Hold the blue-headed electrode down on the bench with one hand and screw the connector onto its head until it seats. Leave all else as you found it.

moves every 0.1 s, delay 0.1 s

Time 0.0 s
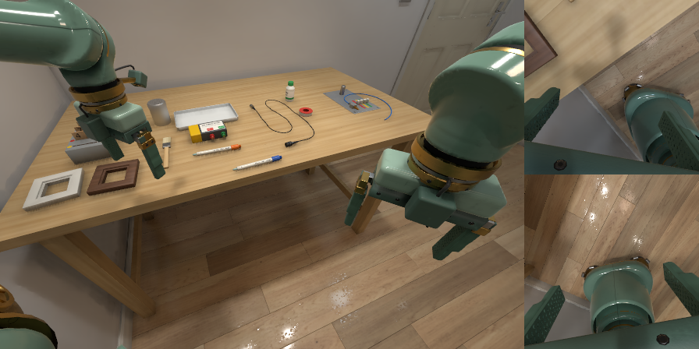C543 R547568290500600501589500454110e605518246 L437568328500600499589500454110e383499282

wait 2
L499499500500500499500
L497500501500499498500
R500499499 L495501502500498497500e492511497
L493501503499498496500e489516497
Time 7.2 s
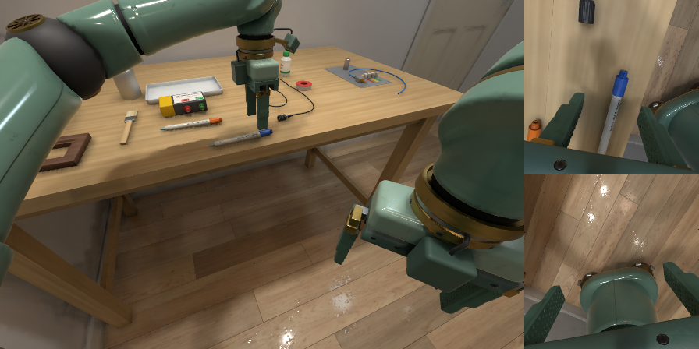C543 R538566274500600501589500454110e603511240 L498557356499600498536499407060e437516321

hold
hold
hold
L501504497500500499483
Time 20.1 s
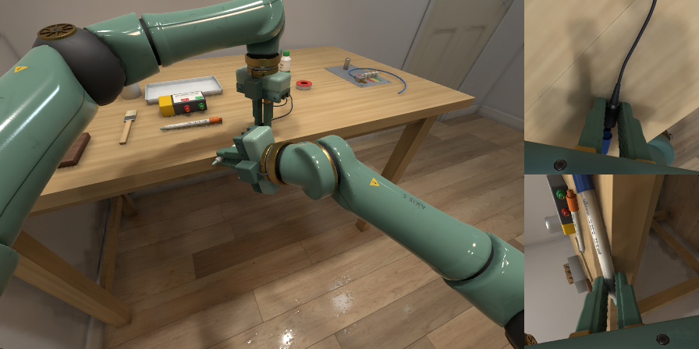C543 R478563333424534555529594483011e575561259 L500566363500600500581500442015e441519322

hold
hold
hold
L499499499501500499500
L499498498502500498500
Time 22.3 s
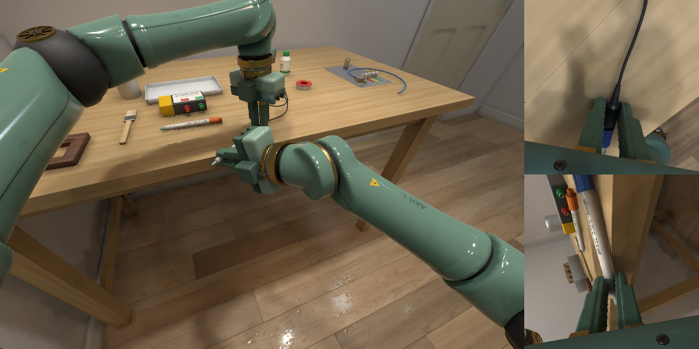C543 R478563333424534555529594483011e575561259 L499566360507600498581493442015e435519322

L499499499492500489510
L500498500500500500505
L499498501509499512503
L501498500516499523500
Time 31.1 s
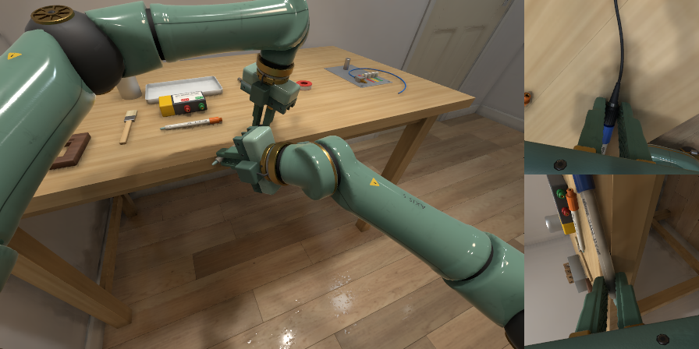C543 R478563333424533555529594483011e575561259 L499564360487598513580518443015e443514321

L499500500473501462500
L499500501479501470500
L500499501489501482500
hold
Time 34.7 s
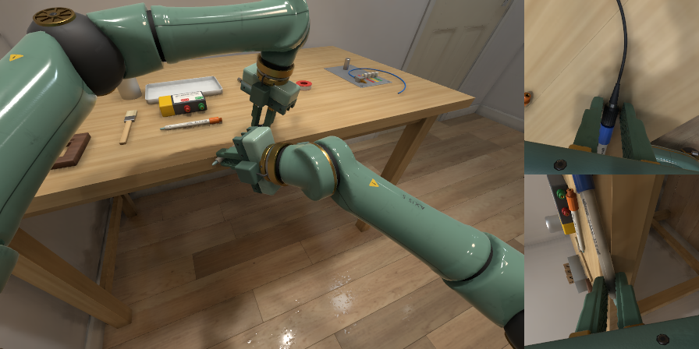C543 R478563333424533556529594483011e575562259 L498565360475595521578532446015e443515321

L499501499488501484492
L498501500476501467500
L500500499471501459500
L500500500474501461500
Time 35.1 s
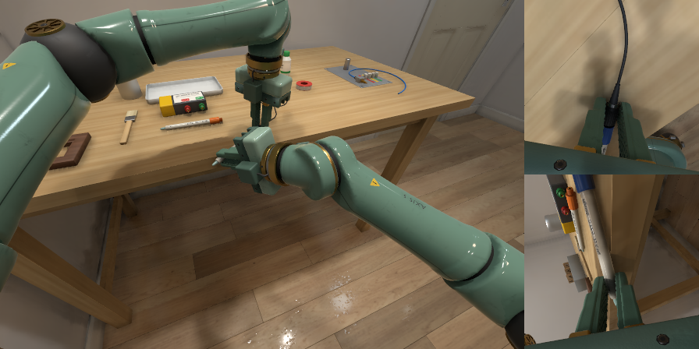C543 R478563333424534555529594483011e575561259 L499565360501600501581500442015e439518322

L499499501481501471510
L499499501496501493500
L499500501512500516500
L500501500523499533500e527471498
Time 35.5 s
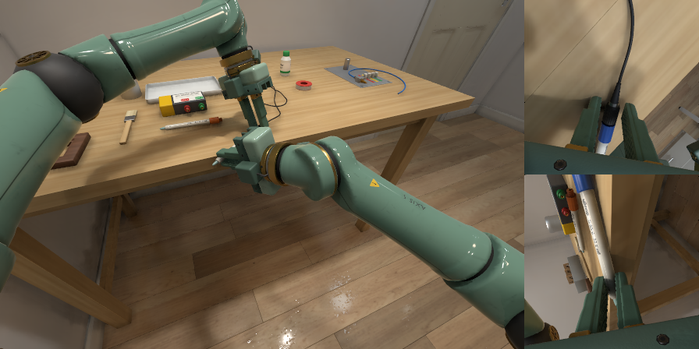C543 R478563333424534556529594483011e575562259 L498565360526595484577469444025e429526322

L500499499528498540500
L500497499527498537500
L500498500521499528489
L500499500505500506500
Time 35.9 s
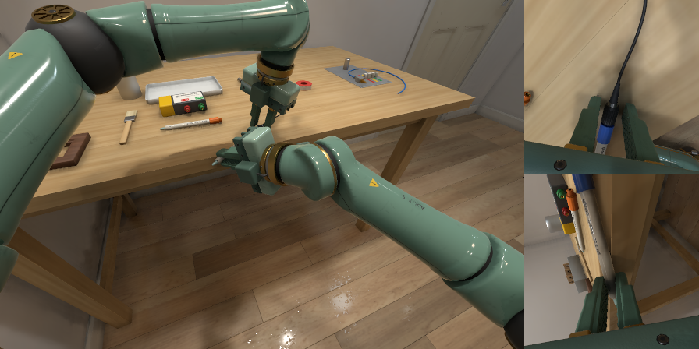C543 R478563333424533555529594483011e575562259 L498565360475595521578532446021e443514321

L500501500488501483492
L499501500476502467500
R499500500 L499501499471502459500
L499500500473501461500
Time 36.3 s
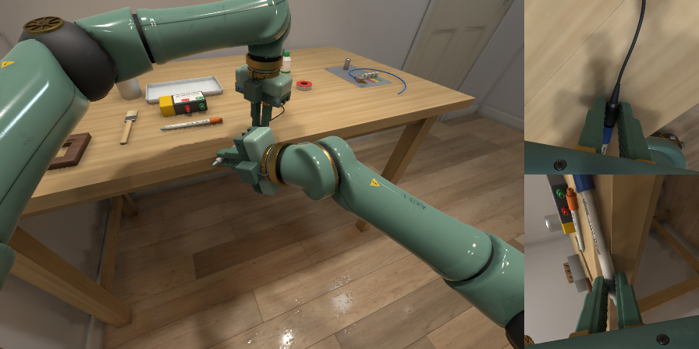C543 R478563333424533555529594483011e575561259 L499565360501600501581500442015e439517322

L499499501479501469500
L500499501489501482500
hold
hold
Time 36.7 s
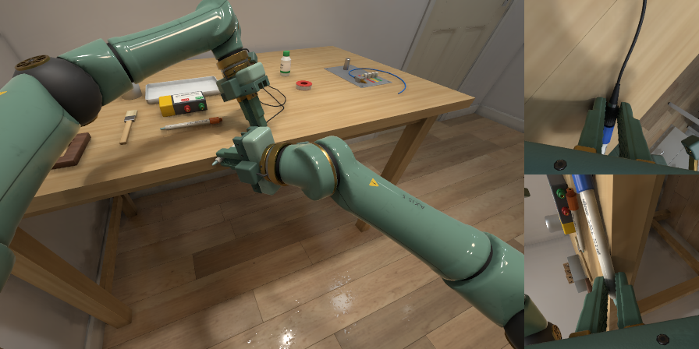C543 R478563333424534555529594483011e575561259 L499564360537590477573457446015e428527322

L499500500508499511510
L499500500516499523506
L498501500524499534500
L500499499528499540500
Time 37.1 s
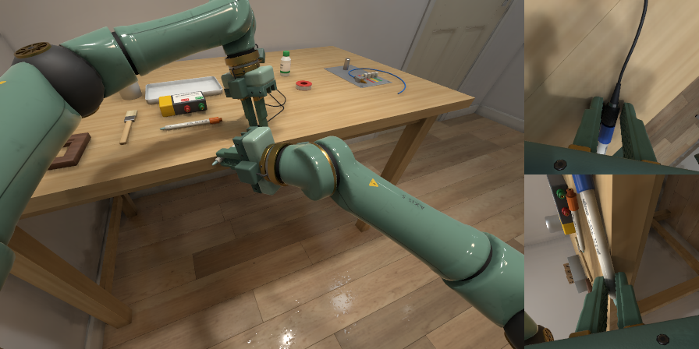C543 R478563333424533556529594483011e575562259 L498565360515598492580483443021e431524322

L501497499527499537500
L501498500521499528493
L499500500505500506500
L500501499488501483492
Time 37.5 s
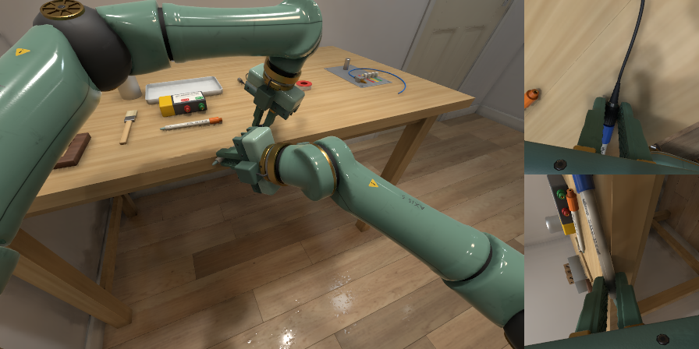C543 R478563334424533556529594483011e575562259 L498565360470592525575539447016e446513320

L499501500476501467500
L499501500471501459500
L499500500473501461500
L499499500480501471510
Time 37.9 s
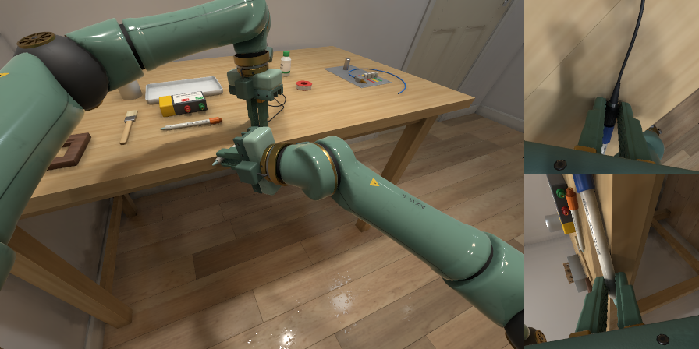C543 R478563333424533555529594483011e575561259 L499565360517598491580481443015e434521322

L500499500496501494500
L499499500512500516500
L500501500523499532500
R501500499 L500499500529499540500
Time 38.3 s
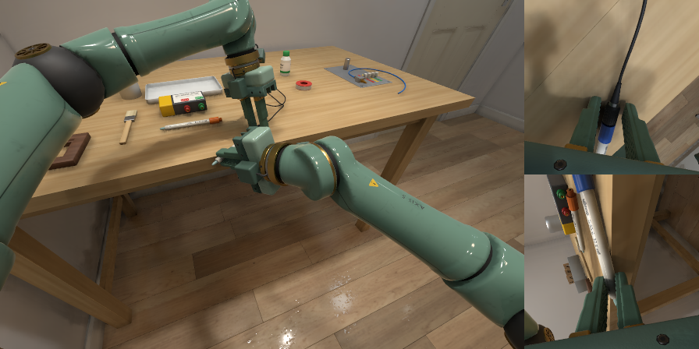C543 R478563333424533556529594483011e575561259 L498565360515598492580483443025e431524322

R501500499 L501498500527499538500
L500497500520499528489
L499499500504500505500
R499500500 L499502500488501483487
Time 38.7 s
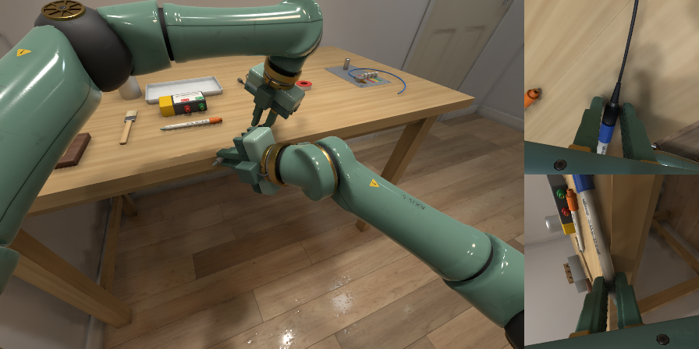C543 R478563333424533556529594483011e575562259 L498564360470592524575539447016e446513321

L499502500477501467500
L500502499471501460500
L499501500473501462500
L499500501481501471510
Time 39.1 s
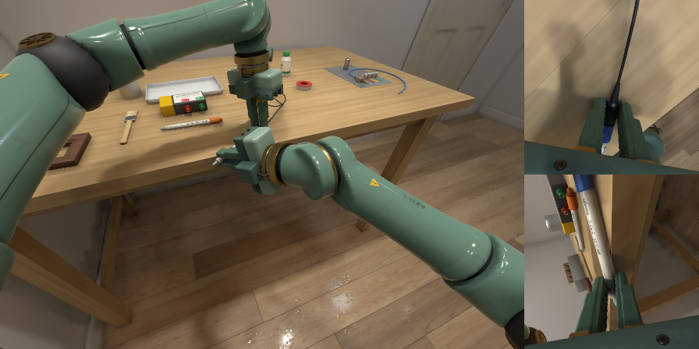C543 R478563333424534555529594483011e575561259 L499565360516598491580481443015e434521322

L499500501497500493500
L500500500512500516500
L500501499523499533500e526470498
L501499499528499540500
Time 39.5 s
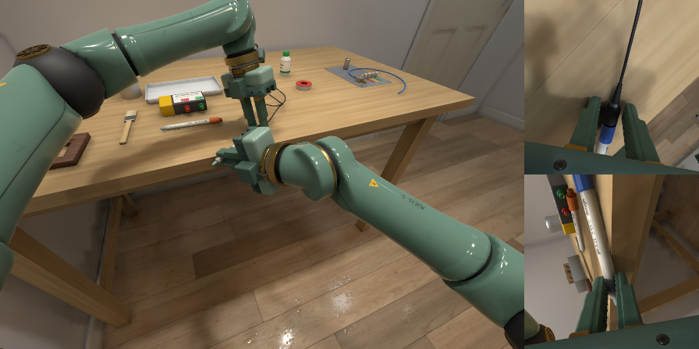C543 R478563333424533555529594483011e575561259 L498565360515599492580483442025e431524322

R501500499 L500497500527499537500
L500498500520499528489
L499499500504500506500
L500501500488501483492
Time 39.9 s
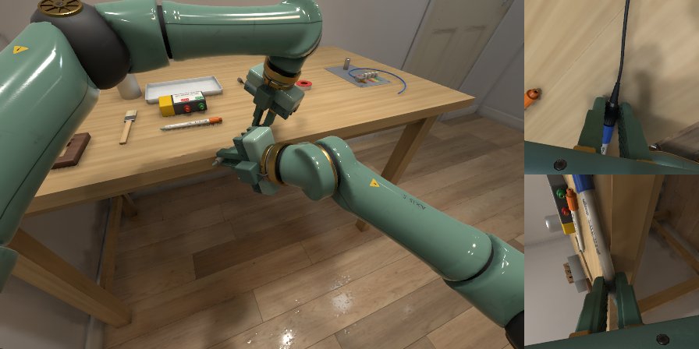C543 R478563333424533556529594483011e575561259 L498564360470592524575539447016e446512320

R499500500 L499501500477501466500
R499500500 L500501499471501459500
L499500500473501462500
L499499501480501471510
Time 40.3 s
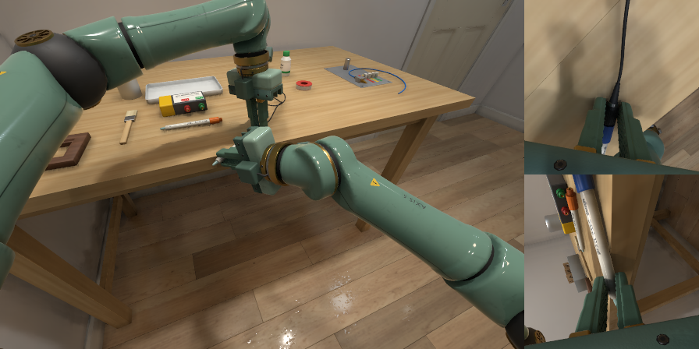C543 R478563333424534555529594483011e575561259 L499565360516598491580481443015e434520322

L499499501496500493500
L499499500512500516500
L500501500524499533500
L501499500529499540500
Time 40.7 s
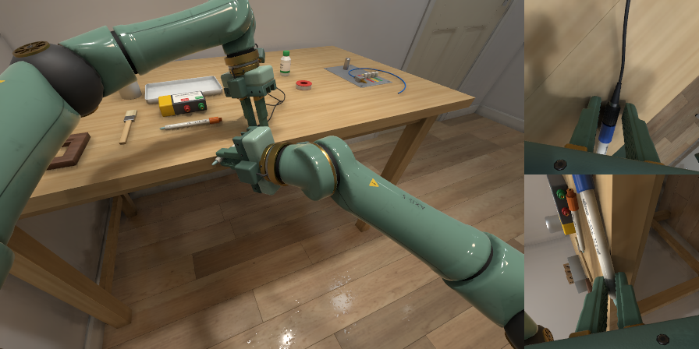C543 R478563333424533556529594483011e575561259 L498565360515598491580483442025e431523322

L501498500527499537500
L500498500520499527489
L499499499504500506500
L500501499488501484492
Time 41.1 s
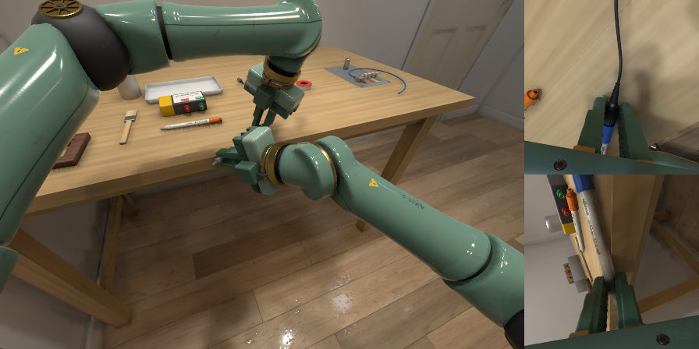C543 R478563333424533556529594483011e575561259 L498564360470592525576538447016e446513320

L499502500476501467500
L499501500471501459500
L499500500473501461500
L499500500479501469500
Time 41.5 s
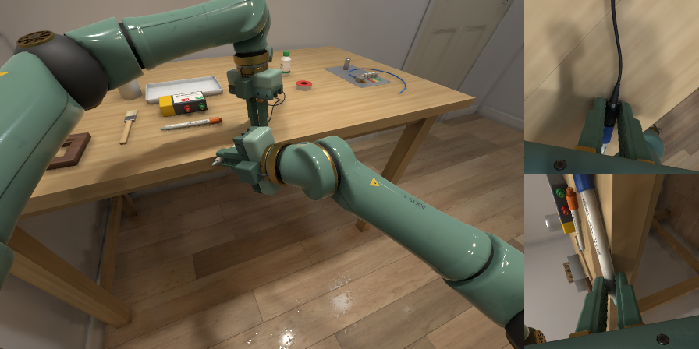C543 R478563333424533555529594483011e575561259 L498564360516598491580481443015e434521322

L499500500489501482500
hold
hold
R501500500 L499500500507500511510
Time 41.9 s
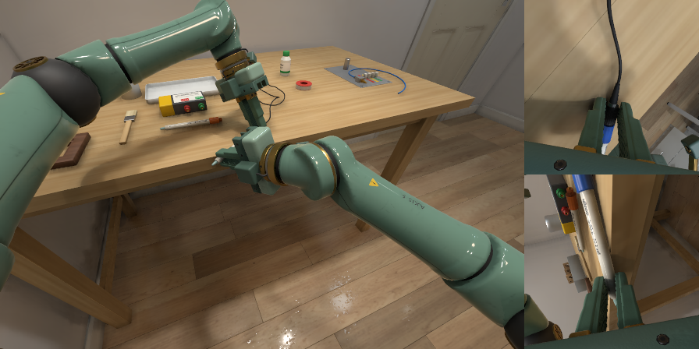C543 R478563333424534555529594483011e575561259 L498564360537590477573457447015e427528322

L499499500516499523506
L499500501524499535500
L501498499529499540500
L501498499527499537500
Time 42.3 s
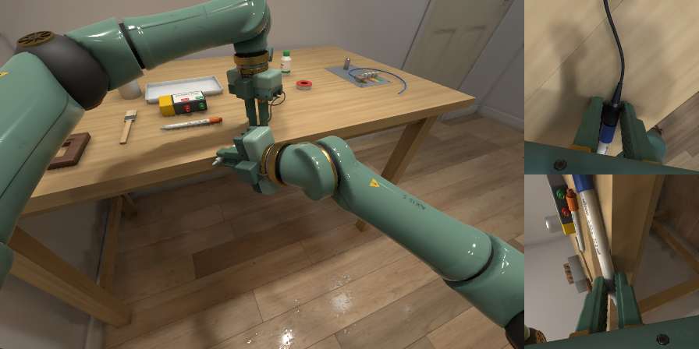C543 R478563333424533556529594483011e575561259 L498565360500600502581501442021e434521322

L500498500520499528493
L500499500504500506500
L500500499489501483492
L498501500477501466500
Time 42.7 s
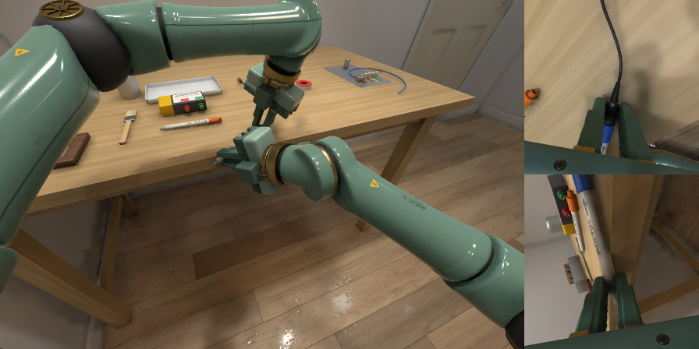C543 R478563333424533555529594483011e575561259 L498564360476595520578532445016e446513320

L499500500471502459500
R499500500 L499500500473502462500
L499499501481501471510
L500498501496500493500
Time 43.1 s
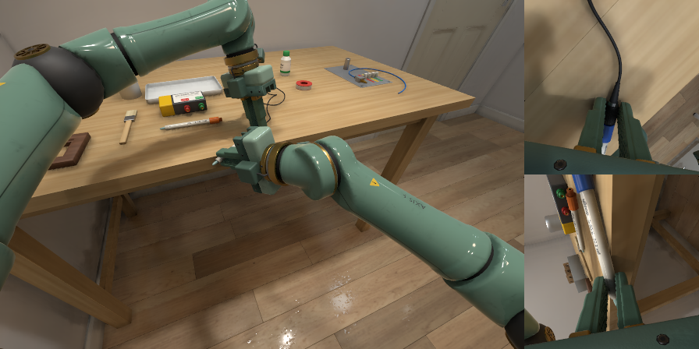C543 R478563333424533555529594483011e575561259 L498564360527595483577468444015e430524322

L500498500512499516504
R501500499 L501500499523499533500
L500499499528499540500
L500498500527499537500
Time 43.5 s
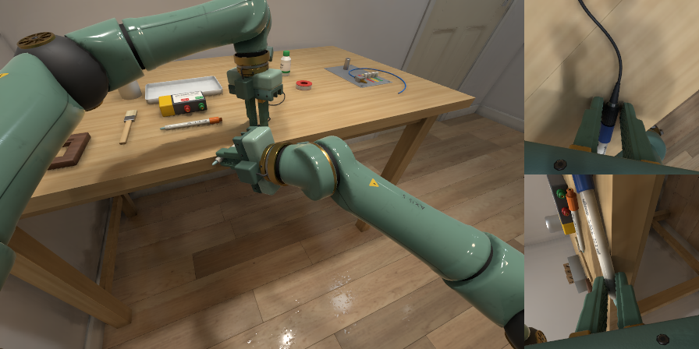C543 R478563333424533555529594483011e575561259 L498565360500600502581501442021e434521322

L500498500521499528493
L500499500505500506500
L500500499488501484492
R498500500 L498501500476501467500
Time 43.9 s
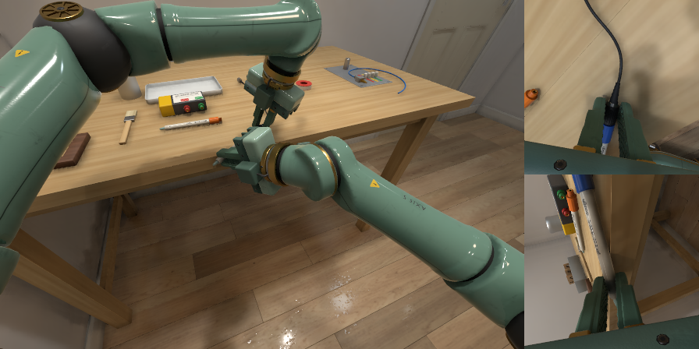C543 R478563333424533555529594483011e575562259 L498564360476595521578532446016e445514321

L499501499471502459500
L499500500473502461500
L499499501480501471510
L499499501496500493500
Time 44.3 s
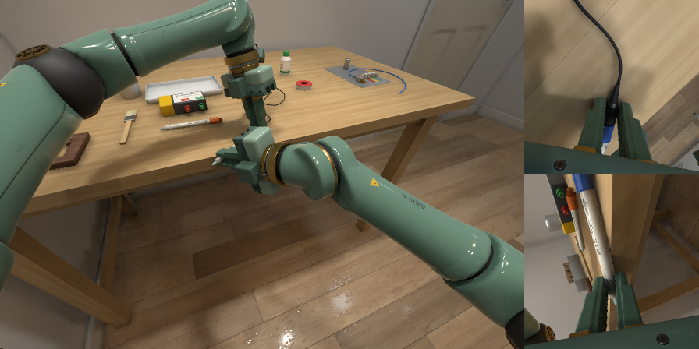C543 R478563333424533555529594483011e575561259 L498564360527595483577468444016e431524322

L500499500512499516500e510483499
L501500499523499533500
L500499499528499540500
L500498500527499537500
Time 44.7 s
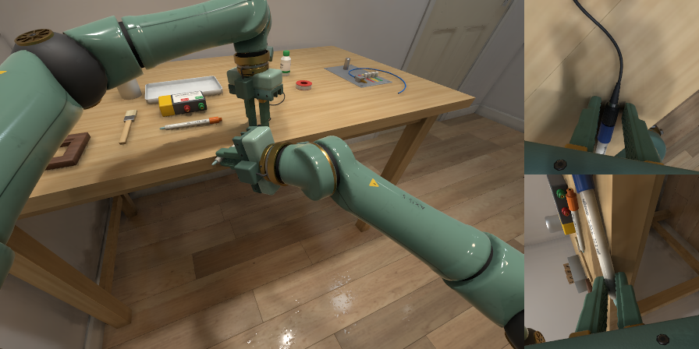C543 R478563333424533555529594483011e575561259 L498564360500600502581501442025e434520322

L500498500521499528489
L500499500505500506500
L499501500488501484484
L498502500476501467500
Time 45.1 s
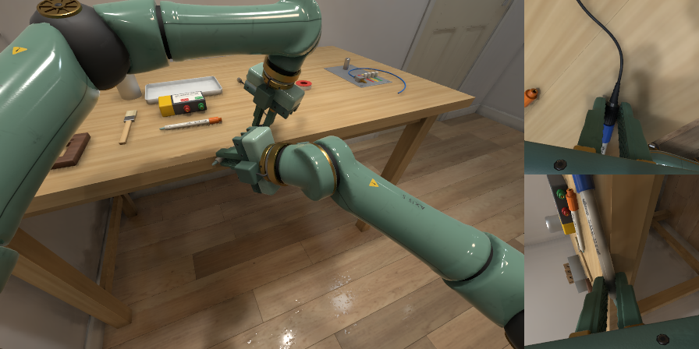C543 R478563333424533555529594483011e575561259 L498564360476595521578532445016e446513320

L499501500471502459500
L499500500473502461500
L499500501481501471510
L499499501496500494500
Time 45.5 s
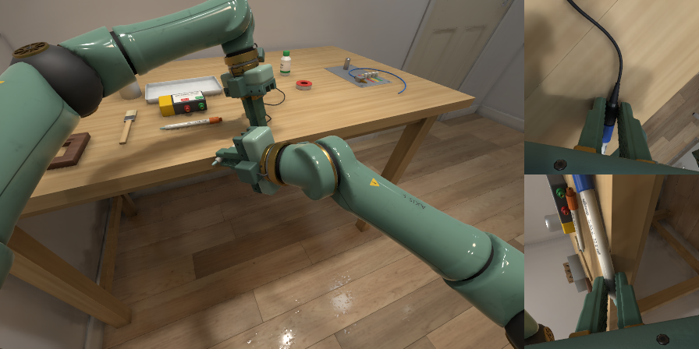C543 R478563333424533555529594483011e575561259 L498564360527595483577468444015e430523322

L499499500512499516506
L501500499523499533500
L501499499528499540500
L501498500527499537500
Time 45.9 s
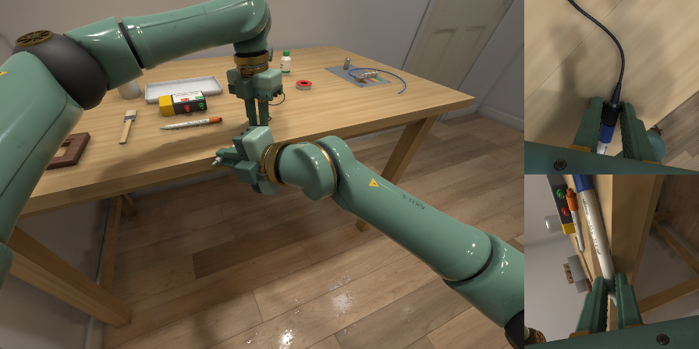C543 R478563333424534556529594483011e575561259 L498564360500600502581501442021e434520322

L500498500521499528493
L499499500505500506500
L500500499488501484492
L498501500476501467500
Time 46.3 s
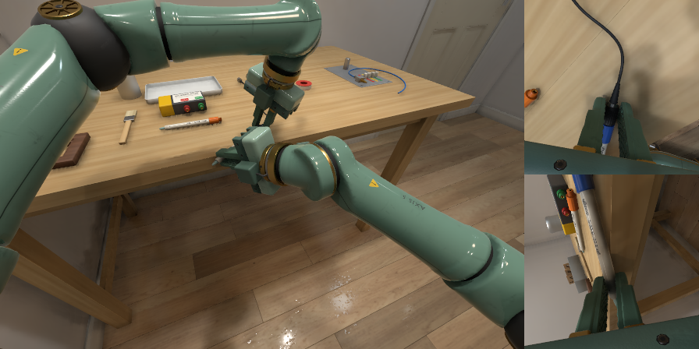C543 R478563333424533555529594483011e575561259 L498564360476595521578532446016e445513320

L499500499471502459500
L499500500473502461500
L499499501479501469500
L499499501488500482500
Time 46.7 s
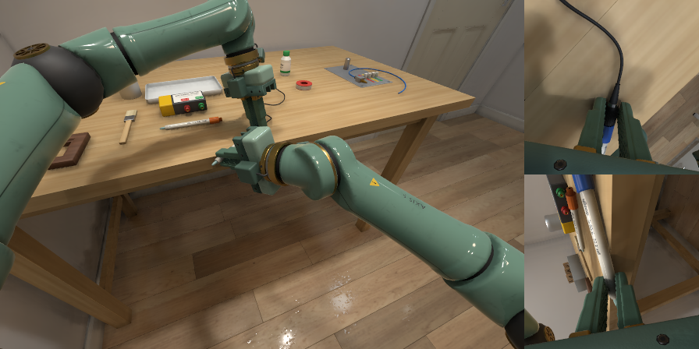C543 R478563333423533555529594483011e575561259 L498564360527595483577468444015e430524322

hold
hold
hold
hold
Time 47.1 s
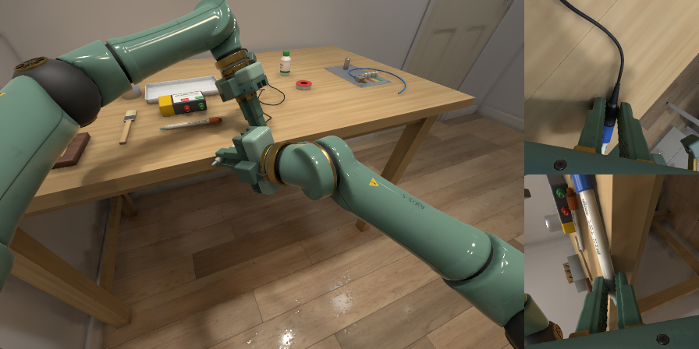C543 R478563333424533555529594483011e575561259 L498564360537590476573456447015e427528322

L499500500502500501510
L499499500508500511500
L498500501516499523500
L500500500524499534500
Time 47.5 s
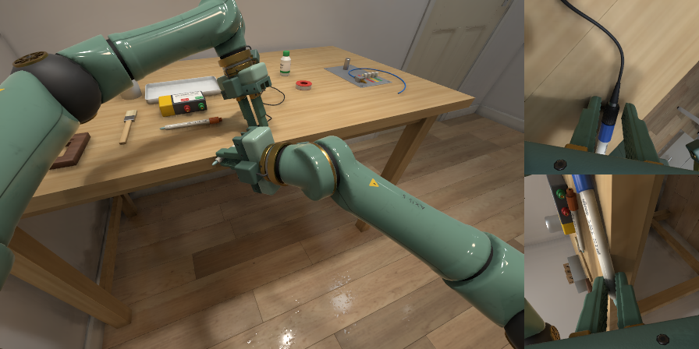C543 R478563333424534556529594483011e575561259 L498564360526595484577469444025e428526322

L501499498528499540500
L501498499527499538500
L500498500520499528489
L500499500504500506500
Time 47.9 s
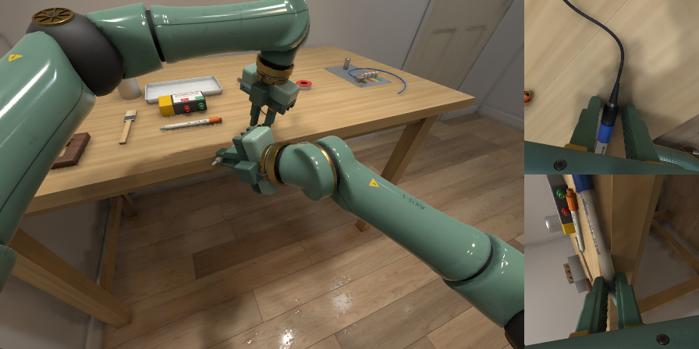C543 R478563333424533555529594483011e575561259 L498564360475595521577532446023e443515321

L500500499488501483492
L498501500477501467500
L499501500472501459500
L499500500473501462500
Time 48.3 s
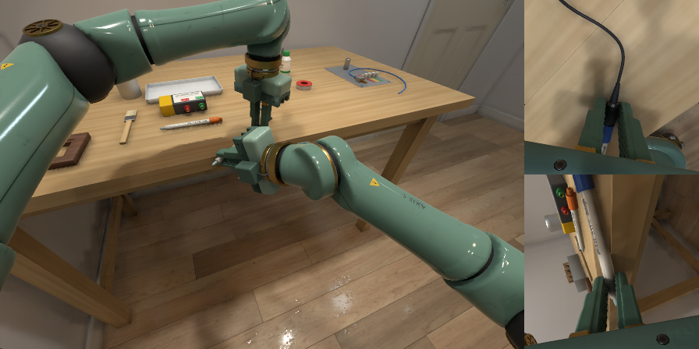C543 R478563333424534555529594483011e575561259 L498564360502600502581500442015e438518322

L499499501480501471510
L500499500496501493500
L500498500512500516504
L500500500524499533500e526470498
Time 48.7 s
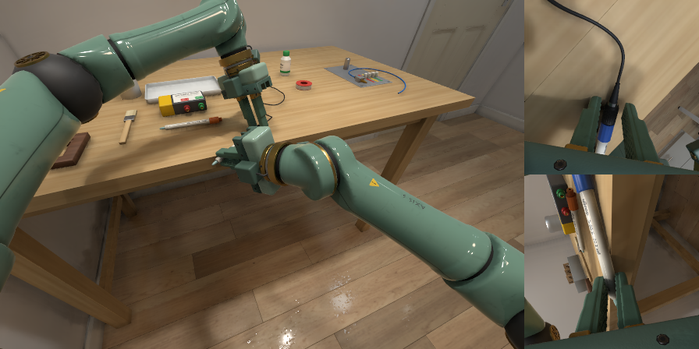C543 R478563333424534555529594483011e575561259 L498564360526595483577469444025e429526322

R501500499 L500499499529499540500
L500498499527499537500
L501498500520499528493
R499500500 L500499500504500506500
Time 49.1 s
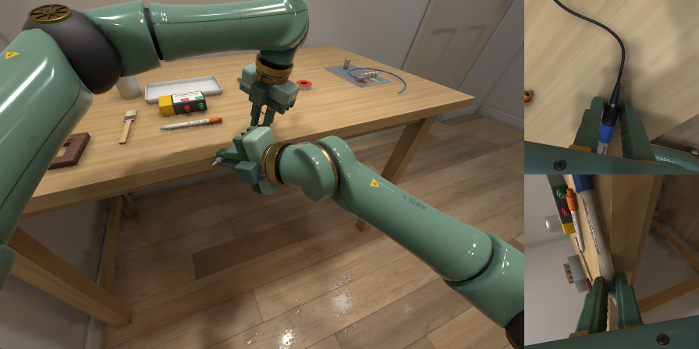C543 R478563333424533556529594483011e575561259 L498564360476595521578532445016e442514321

L500500499488500484492
L498501500477501467500
L500500500472502459500
L499500500474501461500
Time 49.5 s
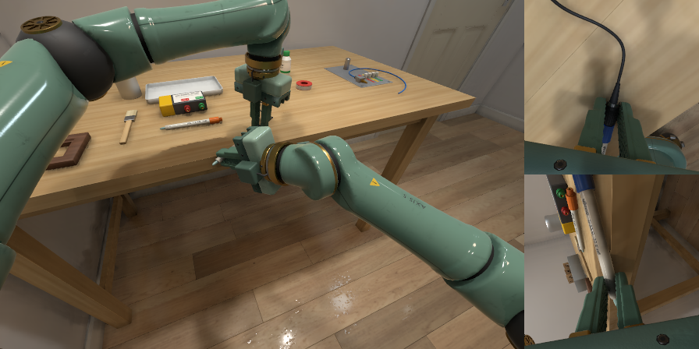C543 R478563333424534555529594483011e575561259 L498564360502600501581500442015e438517322

L499499501480501471510
L499498501496500494500
L500499500512500516500
L501500499523499532500
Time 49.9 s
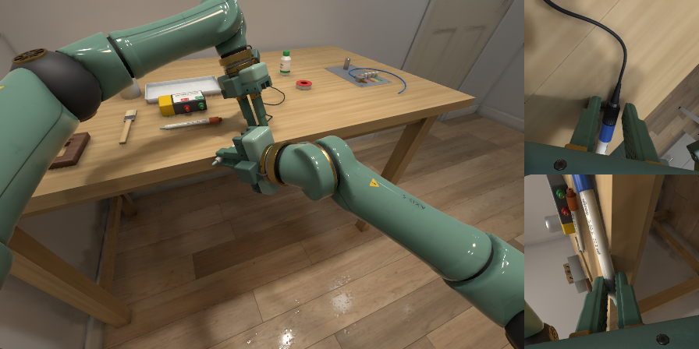C543 R478563333424534556529594483011e575561259 L498564360526595484577469444025e429525322

R501500500 L500499499529499540500
L500498500527499538500
L501498500520499528489
L500500500505500506500
